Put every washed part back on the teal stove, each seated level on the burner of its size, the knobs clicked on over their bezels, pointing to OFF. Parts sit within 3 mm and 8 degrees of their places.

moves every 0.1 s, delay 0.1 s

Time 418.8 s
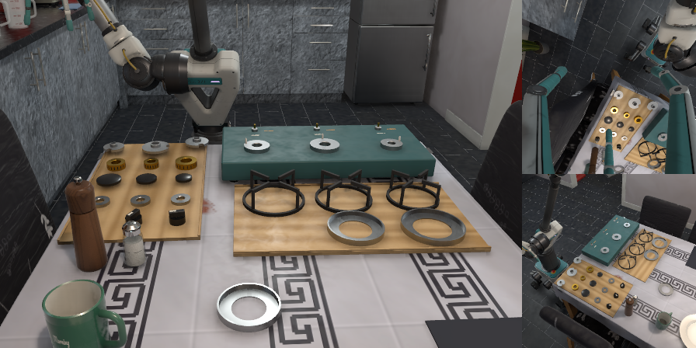C526 R368549587500600500600500499175t500404700i583548700m417548700e352520664

R501499501
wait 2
Re496498498
hold
R501500501e495493501
Re495492501
Re494489502
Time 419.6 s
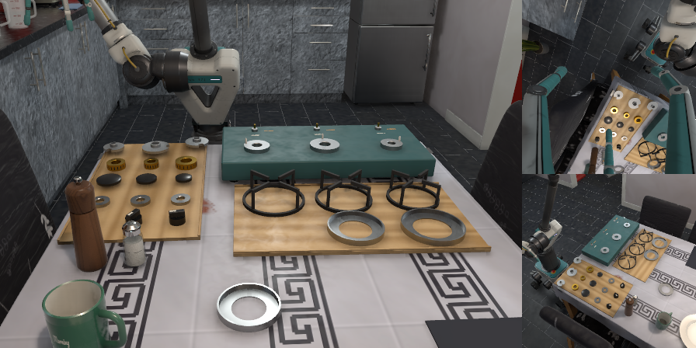C526 R368549587500600500600500499175t500404700i583548700m417548700e351519665

Re494489502
Re493487502
Re493486503
Re493484503
Re492483503
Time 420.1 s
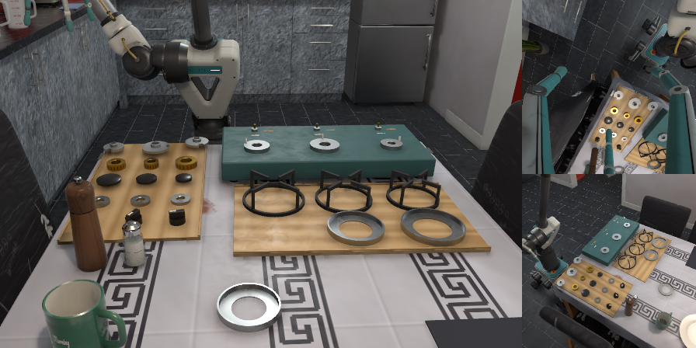C526 R368549587500600500600500499175t500404700i583548700m417548700e350513667

R502500500e492481503
Re492480504
Re492479504
Re491478504
Re491477503
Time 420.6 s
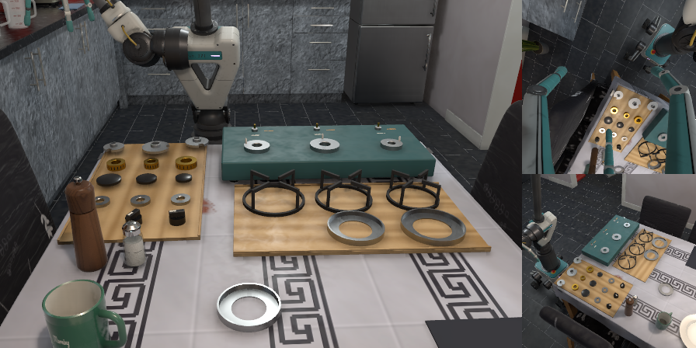C526 R368549586500600500600500499175t500404700i583548700m417548700e347505670

R501499501e491477503
Re492477503
Re492478502
Re492478502
Re492478501
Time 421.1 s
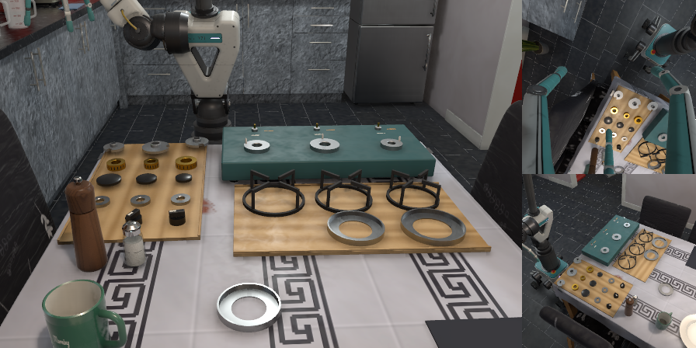C526 R368549586500600500600500499175t500404700i583548700m417548700e345494672

Re492478501
Re492478501
Re492478500
Re493478500
Re493478499
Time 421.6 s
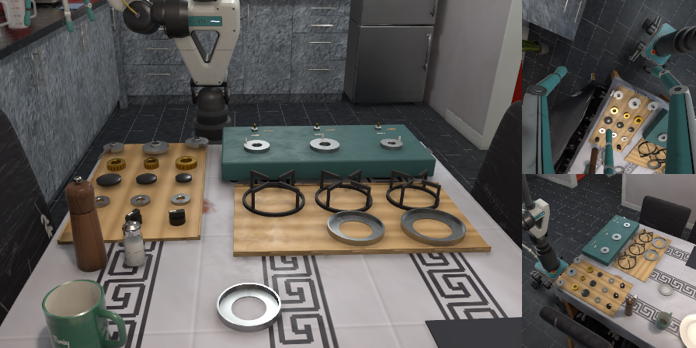C526 R368550586500600500600500499175t500404700i583548700m417548700e343483672

R501499502e493478499
R501498502e493478499
Re493479498
Re493480497
Re493480497
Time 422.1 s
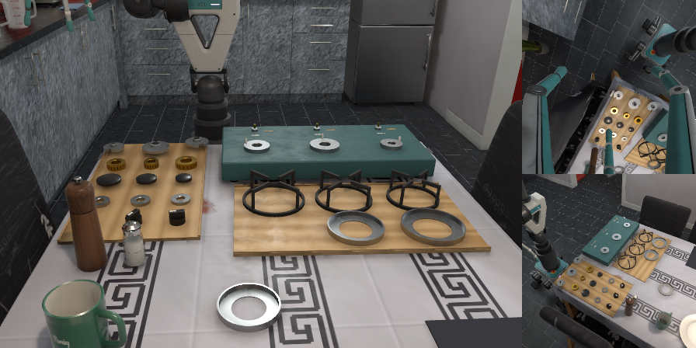C526 R368549587500600501600500499175t500404700i583548700m417548700e341473672

Re493480496
Re493479496
Re493479496
R501498501e494482496
Re494485496
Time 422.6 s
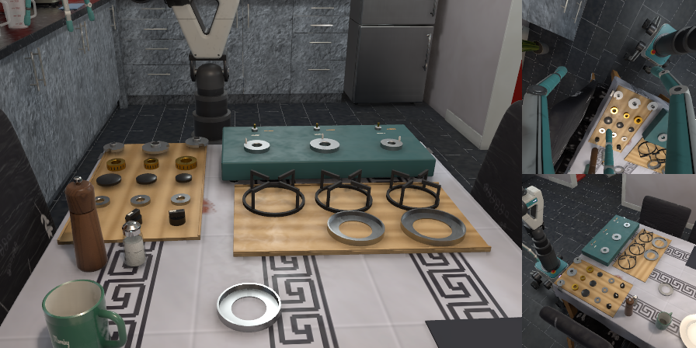C526 R368549587500600500600500499175t500404700i583548700m417548700e339463670

Re495488497
Re495490498
Re496492498
Re496494498
hold
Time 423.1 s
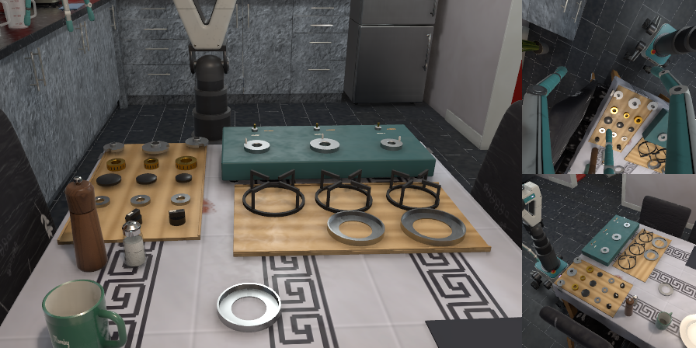C526 R368549587500600500600500499175t500404700i583548700m417548700e338456669

Re496497499
R501497501
hold
hold
hold
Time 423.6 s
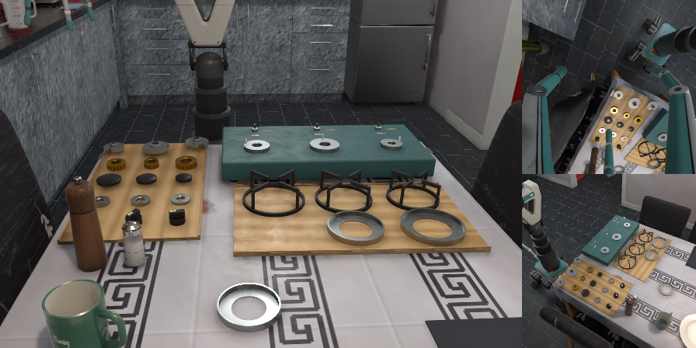C526 R368549587500600500600500499175t500404700i583548700m417548700e338454668

B500500502
B502502509
B504504521
B506507535
B508510547
B510512558
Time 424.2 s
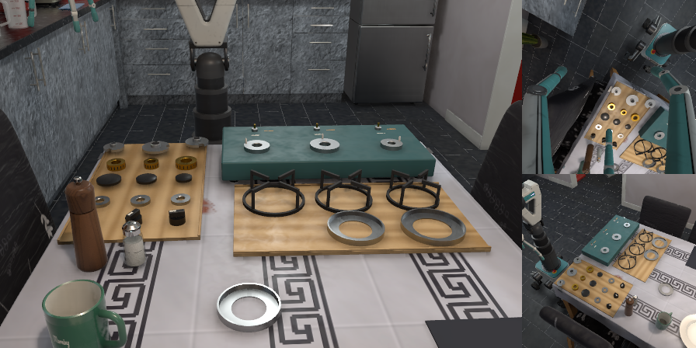C526 R375549580500600500600500505175t500404700i583548700m417548700e341454659

B511514566
B512515572
B513515574
B513515575
B512515573
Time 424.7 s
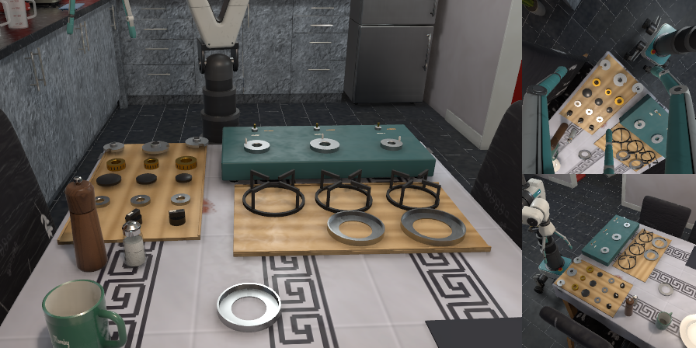C526 R412549558500600500595500530175t500404700i583548700m417548700e358454626

B511514568
B510512560
R500499502 B509510550
B507508539
B504505526
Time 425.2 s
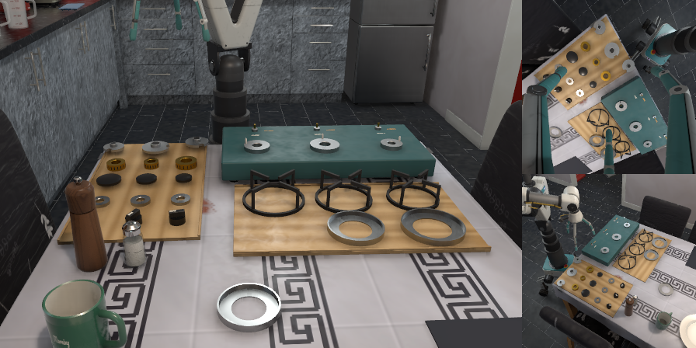C526 R450549546500600500586500552175t500404700i583548700m417548700e382454600

B502502512
hold
hold
hold
hold
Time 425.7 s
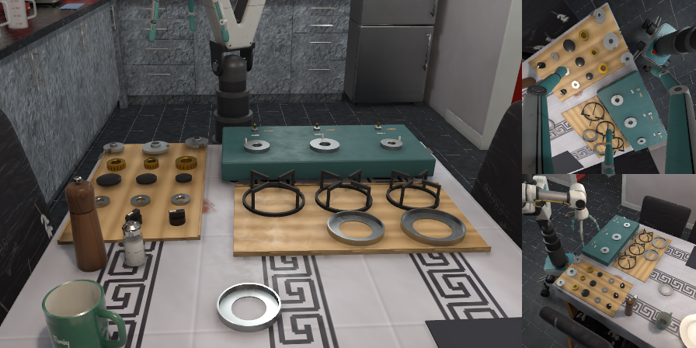C526 R458549545500600500583500556175t500404700i583548700m417548700e387454595

hold
hold
R499498501
R497497499
R493495496499500499500
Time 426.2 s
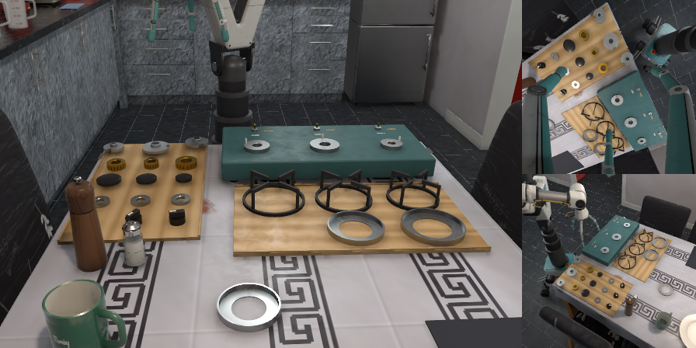C526 R458549545500600500583500556175t500404700i583548700m417548700e387454595

R490493494498500498500
R486492492498501497500
R482491490497501497500
R479490487497501497500
R475489486497500497500
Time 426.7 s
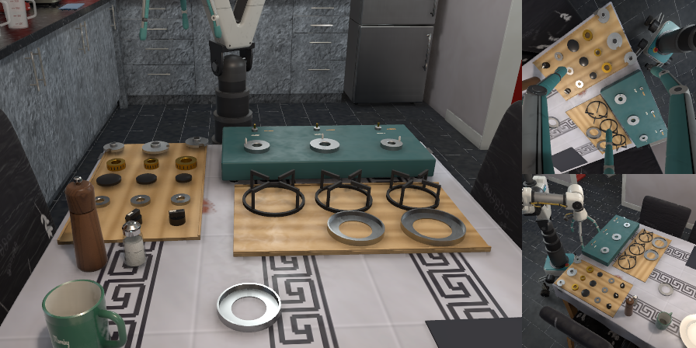C526 R453547541503600498584498555175t500404700i583548700m417548700e382457597

R472489485497500496500
R469490484497500496500
R467492484497500495500e471527508
R465494484497499495500e471531508
R464497484497499495500e470535507
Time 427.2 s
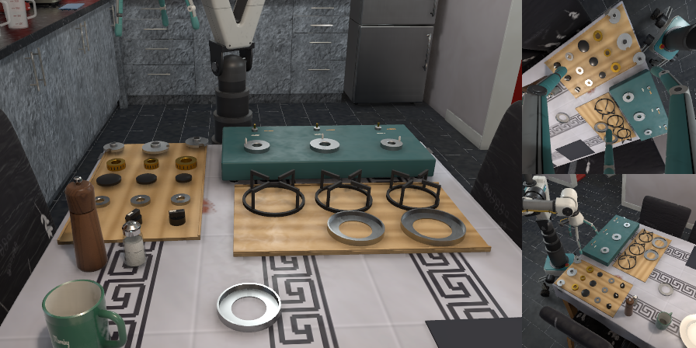C526 R442543533510599494583495555175t500404700i583548700m417548700e372465602

R463500485497498495500e472537506
R464502485498497495500e474539504
R466506486498496495500e476542501
R469510486499495495500e479544497
R472513485499494495500e481546495
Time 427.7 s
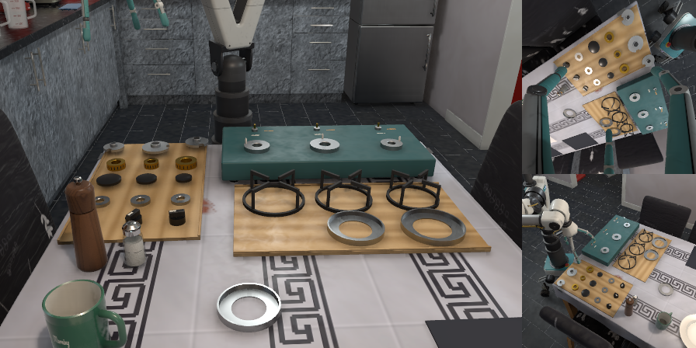C526 R426543526519598491581490558175t500404700i583548700m417548700e360480604

R476516485499493495500e485546492
R481518485499492495500e489547488
R486520485499490496500e494546483
R492521485500489497500e498544480
R498521484500488497500e503540476
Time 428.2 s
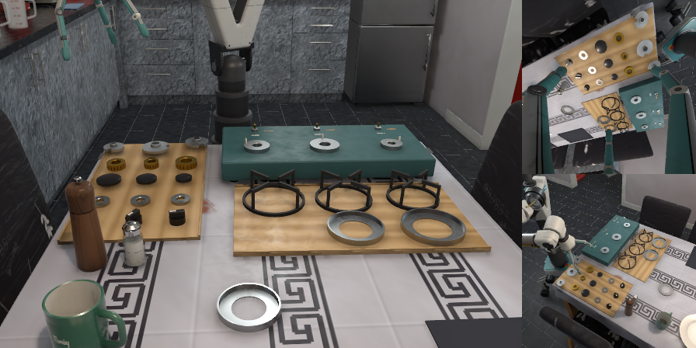C526 R416551519528596492573484567175t500404700i583548700m417548700e353500601

R503519483500486498500e507538473
R507517482499485498500e510534472
R511514482498485499500e514528469
R515510482498485501500e517521469
R516506482498485502500e518516469
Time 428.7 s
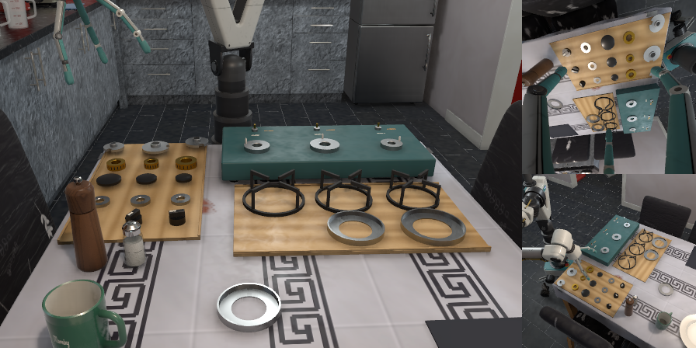C526 R418559511533594498557481580175t500404700i583548700m417548700e356516590

R514504482498486503500
R509502481499489504500
R504500482499493506500e519504476
R500498482499496507500
R496496484499498508500
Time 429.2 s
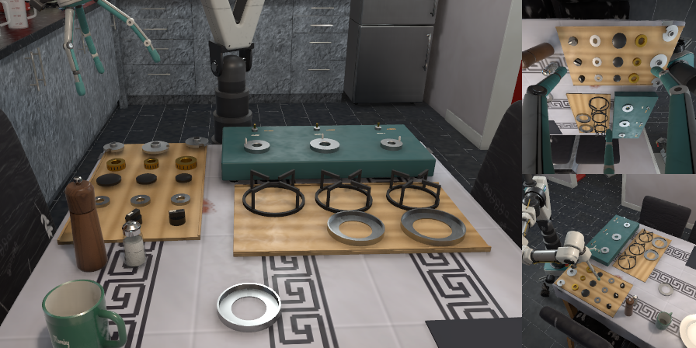C526 R422562503529596503541485590175t500404700i583548700m417548700e365521577

R494494485499499509500
R493492485499500509500
R492489486499500509500
R491487488499500508500
R490486490499501508500
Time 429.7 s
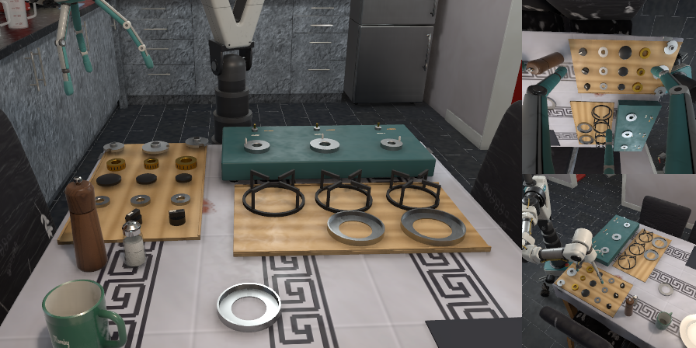C526 R419560495517598502541491591175t500404700i583548700m417548700e372521570

R490485491499501508500
R491484493499501507500
R491484494499501507500
R491485495499501506500
R492487496499501505500
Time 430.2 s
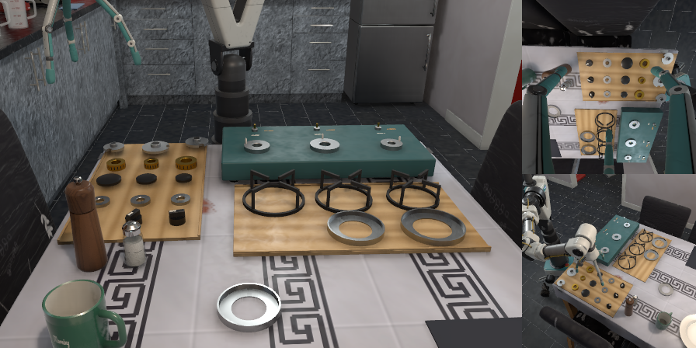C526 R414554490507600501543496590175t500404700i583548700m417548700e377520565

R493488497499501504500
R494490499499501504500
R496492500
R498494501
R499496501
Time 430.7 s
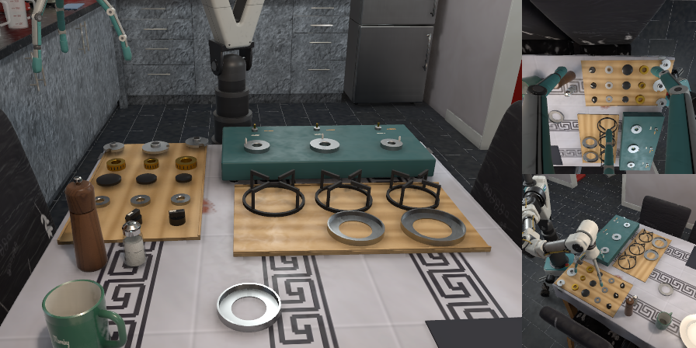C526 R410550488501600500544499590175t500404700i583548700m417548700e379515564

hold
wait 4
R501498503
R501497504
hold
Re499489502
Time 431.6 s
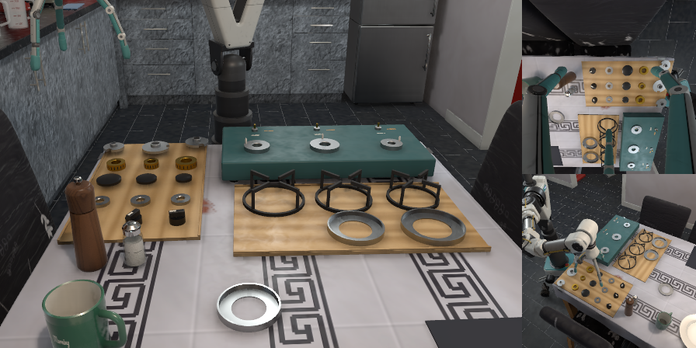C526 R410549488500600500544500590175t500404700i583548700m417548700e379514564

hold
hold
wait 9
R501505502t500504500i496498500m504498500
R501513502t500510500i491495500m509495500
R500525502500499500500t500512500i490494500m510494500
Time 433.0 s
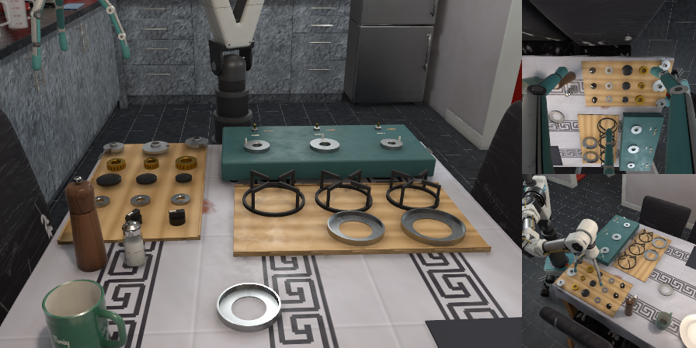C526 R410550489500600500544500590174t500407700i580546700m420546700e378514564

R500534502t500511500i491494500m509494500
R500545502t500511500i491495500m510495500
R500552502t500511500i490495500m510495500
R501557502500499499500t500511500i490495500m510495500
R501559502t500511500i491494500m509494500
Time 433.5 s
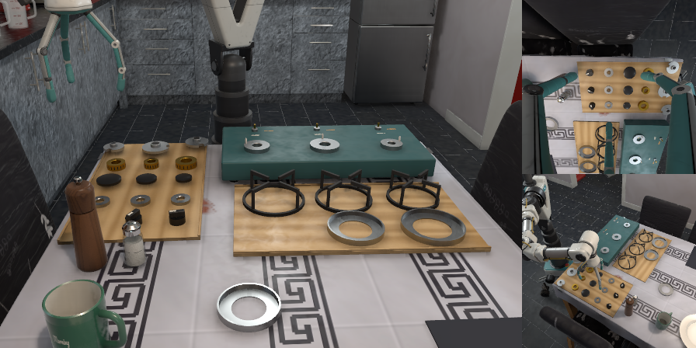C526 R410568489500600500543500590135t500427700i564537700m436537700e375519567

R501560502t500511500i491494500m509494500
R500560502499499500500t500511500i490494500m510494500
R500560502t500511500i490495500m510494500
R500560502t500511500i490495500m510494500
R501559502500499499500t500512500i490494500m510494500
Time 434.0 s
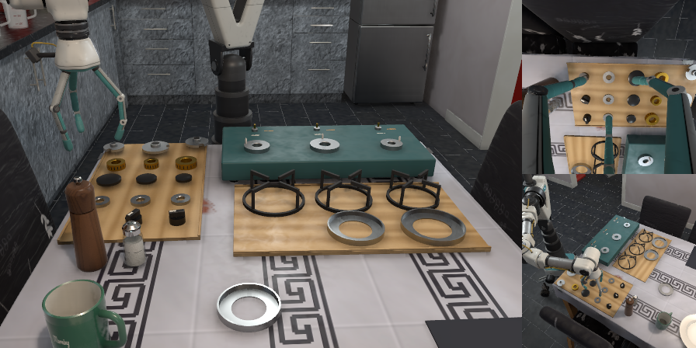C526 R410595489500600500542500591099t500445700i549528700m452528700e371523570

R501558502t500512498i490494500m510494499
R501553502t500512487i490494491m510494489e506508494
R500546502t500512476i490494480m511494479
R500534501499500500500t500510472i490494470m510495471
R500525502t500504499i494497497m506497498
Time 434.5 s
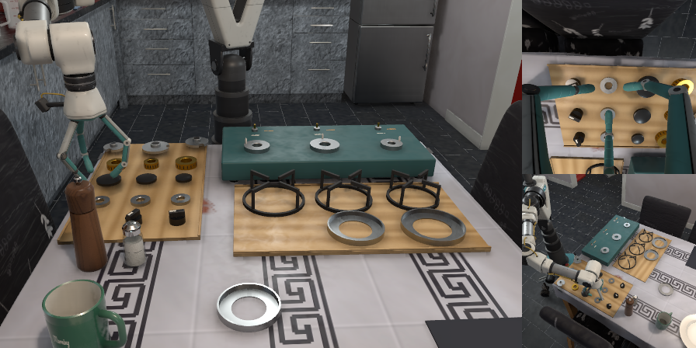C526 R410619489501600501541499591056t500466680i530517685m471517683e373527569

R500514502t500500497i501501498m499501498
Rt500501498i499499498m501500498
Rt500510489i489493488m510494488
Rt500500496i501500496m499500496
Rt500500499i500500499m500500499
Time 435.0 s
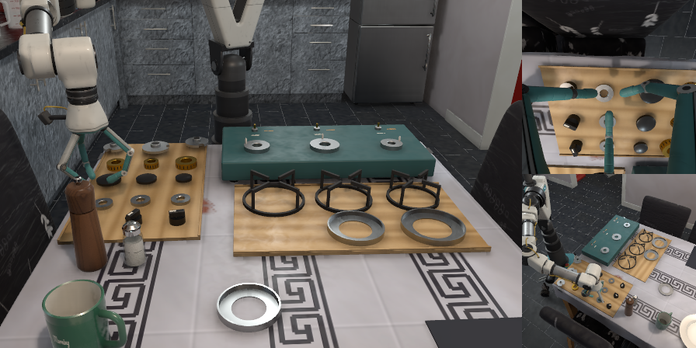C526 R410624489501600500541500591038t500474670i521512672m479513671e373528568

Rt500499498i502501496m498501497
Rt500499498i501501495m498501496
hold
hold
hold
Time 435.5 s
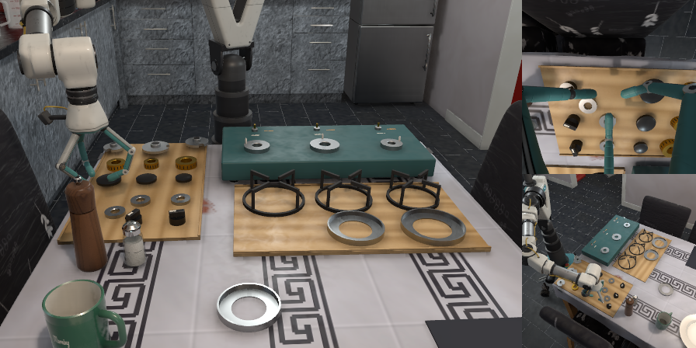C526 R410624489501600500541500591047t500470668i526515668m474515668e373528568

R506500495500496500500
R513503488500491500500
R523507479500485500500
R528510474500481500500
R527512476499482500500
R521512481499485500500
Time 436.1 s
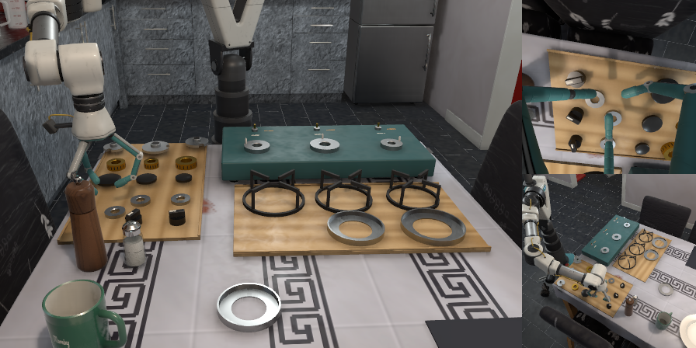C526 R416626483501600501527499596048t500470668i526515668m474515668e381531562

R512508490
hold
hold
hold
hold
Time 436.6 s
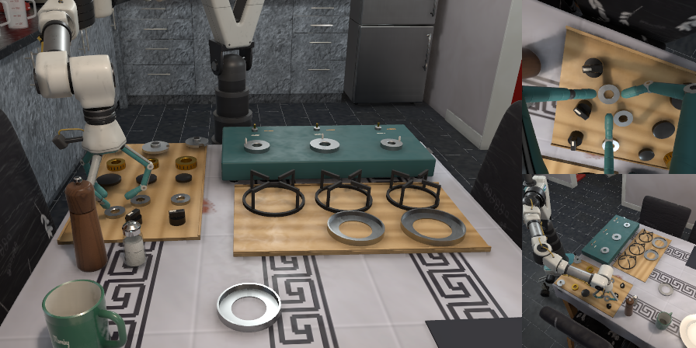C526 R422630477501600500514499599048t500470668i526515668m474515668e388534558

R500505501
R500512501
R501517501
R501517501
R500514501
R500510502
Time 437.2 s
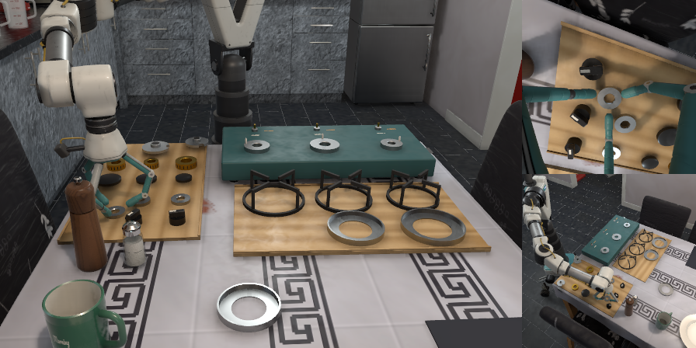C526 R422635477501600500514499599048t500470668i526515668m474515668e389536557

hold
hold
hold
Rt500505500i495497500m504498500
hold
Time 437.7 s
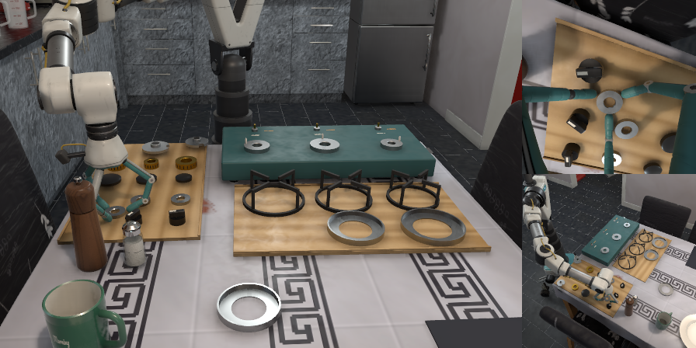C526 R422638477501600500514500599047t500470667i526515668m474515668e390537557

Rt500505500
Rt500501500i500500499m501500499
Rt500502499i497498498m504498498
Rt500504498i493496497m507496497
R502495503t500505498
R504487506500499500500
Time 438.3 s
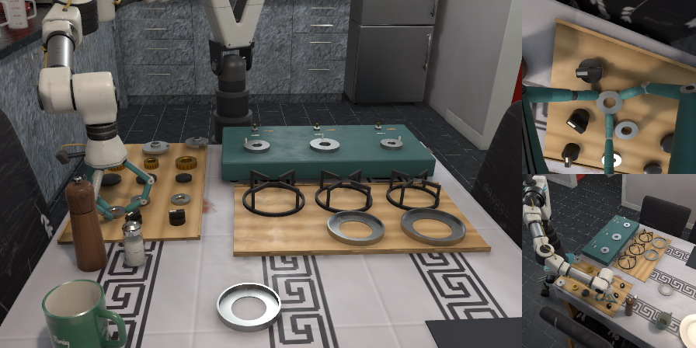C526 R422638477501600500514500599038t500475667i522512667m477513667e390537557

R509478512500498500500
R517471522500496500500
R526468533500494500500
R534469543500492500500
R540472550500492500500
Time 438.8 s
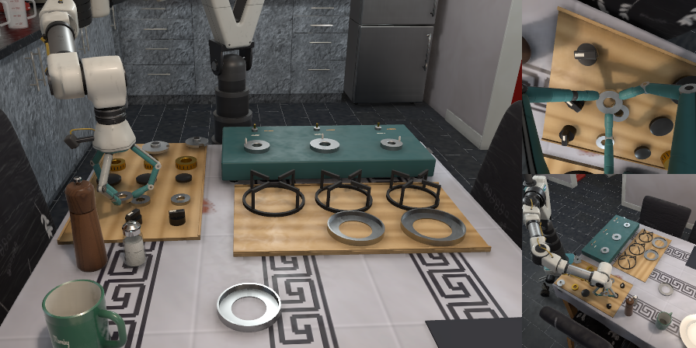C526 R427630483501600500510500599038t500475667i522512667m478513667e385533560

R542476553501491500500
R543479554501491500500
R544482555501490500500
R544483555501490500500e498495501
R545485556501490500500e503496497
